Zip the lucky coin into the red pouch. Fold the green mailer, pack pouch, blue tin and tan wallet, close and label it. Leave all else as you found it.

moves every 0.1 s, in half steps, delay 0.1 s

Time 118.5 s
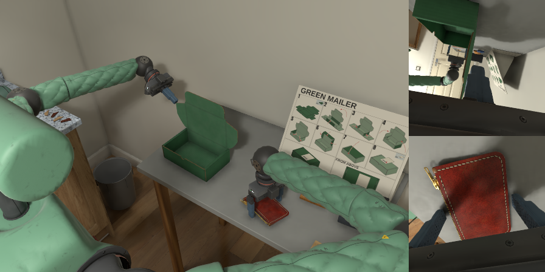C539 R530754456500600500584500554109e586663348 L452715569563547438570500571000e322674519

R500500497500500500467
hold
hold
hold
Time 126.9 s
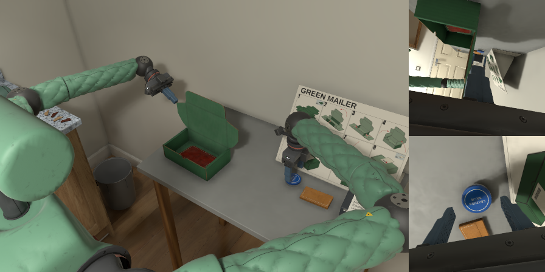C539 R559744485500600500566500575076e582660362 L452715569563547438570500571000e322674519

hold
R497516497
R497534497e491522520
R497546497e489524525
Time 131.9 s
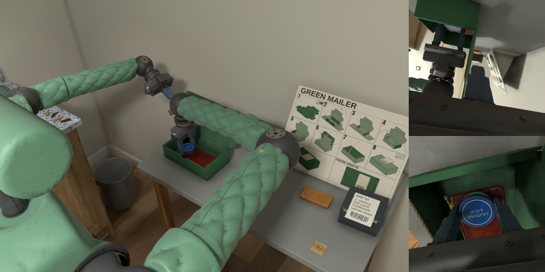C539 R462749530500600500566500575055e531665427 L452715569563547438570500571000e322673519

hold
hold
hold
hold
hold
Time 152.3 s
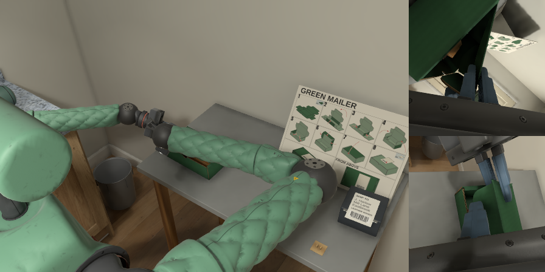C539 R448731523495570571553442561000e551677408 L455728532593525473534412532007e289692499

R498510491 L493516488516502484500e501564476
R498504494 L494514489513502487500e505554481
L497512490508502494500e507538489
R502494499
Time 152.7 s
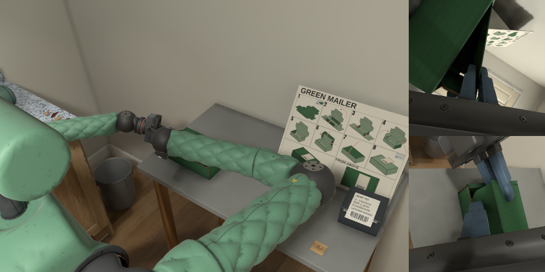C539 R446734521495571571554442562000e550678408 L455730531595518475524406523007e287701495

hold
hold
hold
R517460496 L496508493505502496500
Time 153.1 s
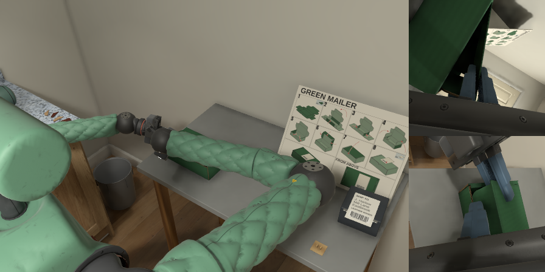C539 R446734521495571571554442562000e550678408 L454730531595518475524405522007e287701495

R536430494e521454488 L495512491508502494500e507538486
R573440497 L495512491506500495500e508536488
R595472499
R569506495
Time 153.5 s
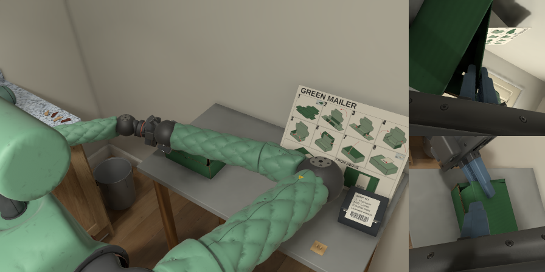C539 R453725520495570571553442562000e555671404 L454732531596515476520404519007e287705493

R522518492 L499500496501502502512
R496516493
L497500497
hold
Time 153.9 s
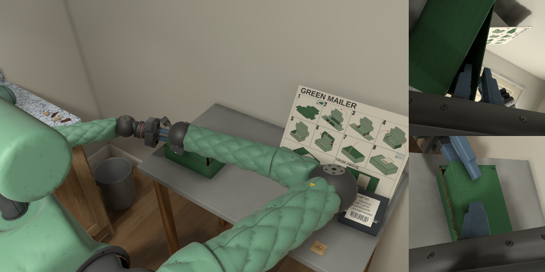C539 R461728520495570571553442561000e559673399 L454732530596516475521404519019e287705493

L496496498
L473488504e493514488
L446480510e474518472
L436476514e471520467
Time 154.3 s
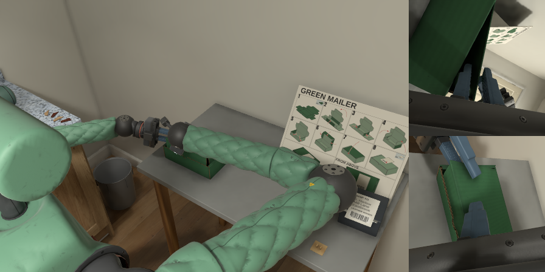C539 R461727519495570571553442561000e560673399 L450731532595516475521404518019e283705490

L439474514e476522468
L445474512e482526468
R502502499 L451476509e484516477
R499514496 L470484504
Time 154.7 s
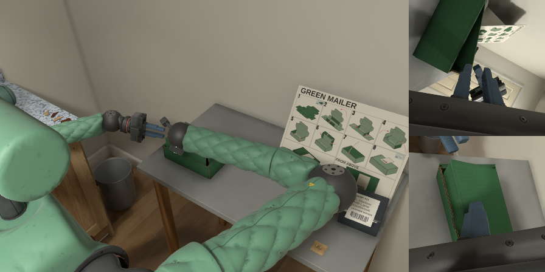C539 R461727519495570571553442561000e560673399 L438726535596516475521404518019e276707483

R498528494 L490492500
R498532494
R499532496
R499526496
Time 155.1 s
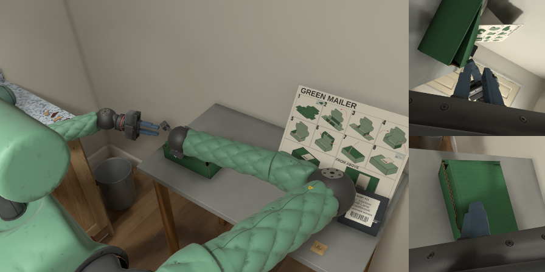C539 R461732519495570571553442561000e559676399 L435726535596516475521404519019e275706482

R499520496
R499512496e490502510
R499508496e490500510
R500506497e492506506
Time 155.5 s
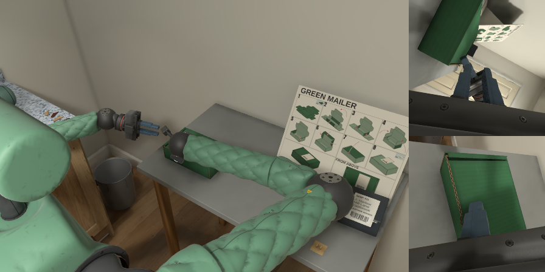C539 R461737519496570571553441561000e559679399 L435725535596516475521404518019e275706482

R500500497
R500470497
R499442496
R497448497
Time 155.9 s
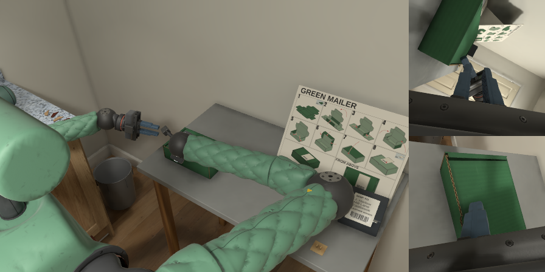C539 R461735519495570571554442561000e559678399 L435726535596516475521404518019e275706482

hold
hold
R502496499
hold
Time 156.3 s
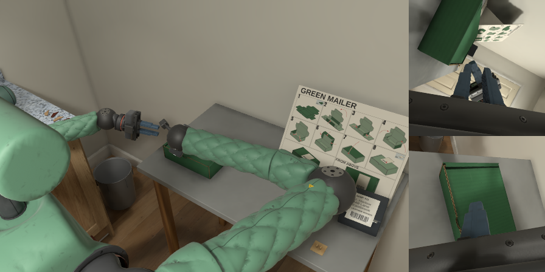C539 R460729519495570571553442561000e559674399 L435725535596516475521404518019e275706482

hold
L497496497
hold
R502494496
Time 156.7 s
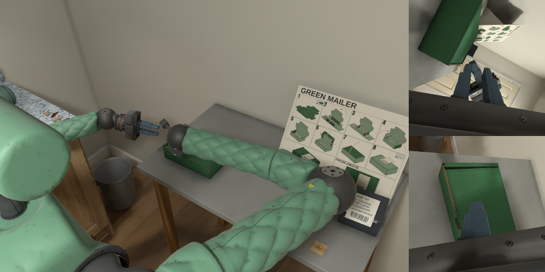C539 R461729519495570571553442561000e559674399 L435725535596516475521404518019e275706482

R502496496
hold
hold
R542478466500500500530e527480470 L500464497506506511512
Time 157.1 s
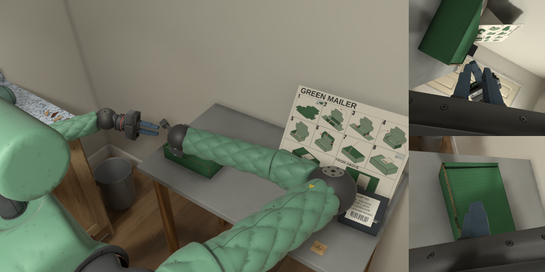C539 R461729519495570571553442561000e559674399 L435725535596516475521404518019e275706482

R580462434 L501436494513512523500
R594462425502500499500 L511438494517516530500e527452545
R579480432502500499500 L521462493517516533500e544480544
R568490441503500497500 L524478498518516534500
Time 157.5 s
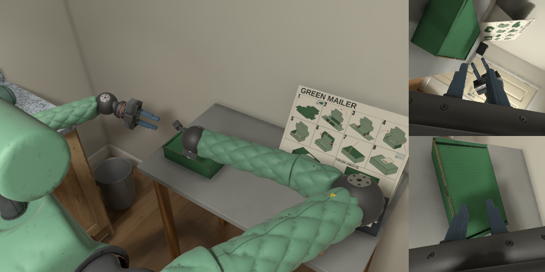C539 R477723505496570572553441561030e572669382 L437715535588537468540409505031e278695490

R570496443505502493500 L530488501519518536500
R576496438510502490500e540500416 L537494501520518538500
R583496431513502487500e537498410 L543498499520520540500
R593496424514502486500 L546500499523522543500
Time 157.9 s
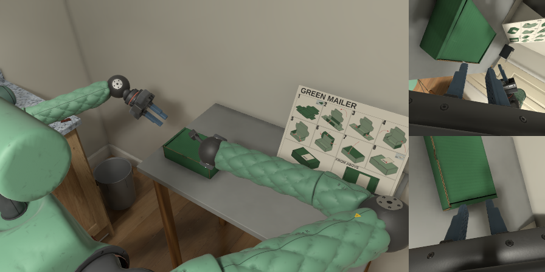C539 R491723495500566575550435557030e579668368 L443714535572560465560421489031e288694498

R599496419514502483500 L551504499527524548500
R605496414516504482500 L554504502529524551500
R605498414517504483500e524510366 L552504504528524552500
R607498412519502482500e518506358 L551504505528526552500
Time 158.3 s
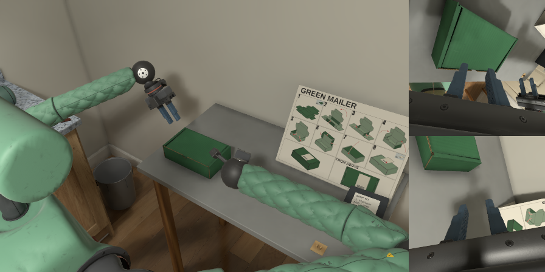C539 R512723478510557582543424548030e587670342 L454716536541586469579450465031e311695510

R605494414518502480500e510508357 L551500505528526552500
R605496414516504482500e503508358 L552500507529526554500
R605494414517504483500e492506361 L548496505527524548500
R604498412517502483500e485504359 L530498502516516529500
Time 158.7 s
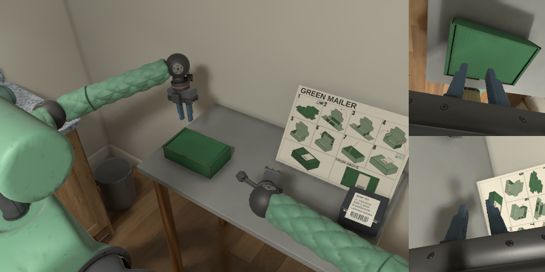C539 R538722458519543588532412536030e589671302 L466716538496599486581495442031e346687521

R605496411519502482500e476504364
R600494413519502482500e471502374
R602494414518504480500e468498382
R602494416516504482500
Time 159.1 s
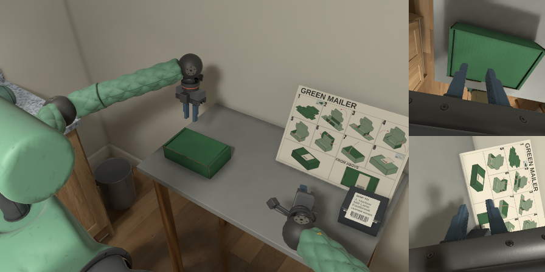C539 R557722441524530592522406525030e585670279 L467716538491599489580500439031e350686521

R606500415517504483500
R602512416517502483500
R600526420516502482500
R589552432516502482500
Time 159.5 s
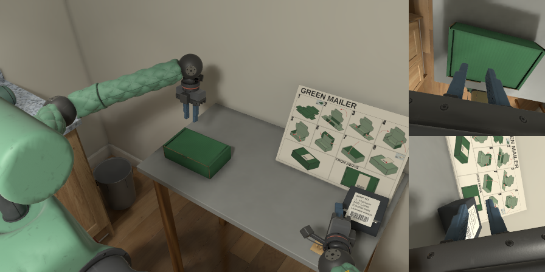C539 R580724423529515594510401513030e576669256 L468716538492599489580500439031e350686521

R575570446514502486500e497514497
R540548470509502492500e505514512
R511512491
hold
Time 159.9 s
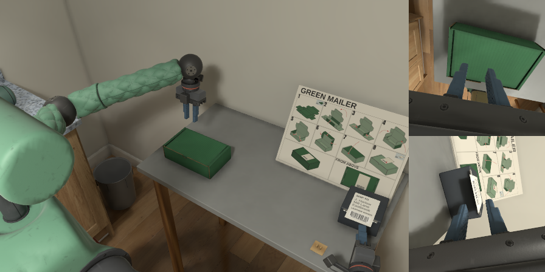C539 R593735414531505595502400505030e574670251 L468717538492599489580500439031e350687521

hold
hold
hold
R497496503 L497500500
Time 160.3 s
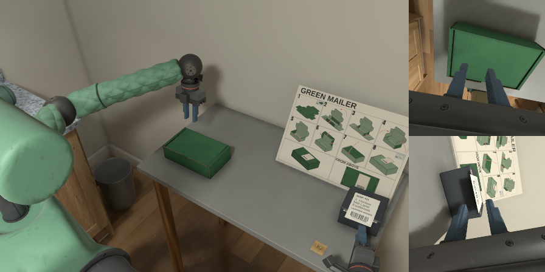C539 R593735414532505595502400505030e573670251 L468716538492599489580500439031e350687521

R495496504 L496500501
hold
hold
hold
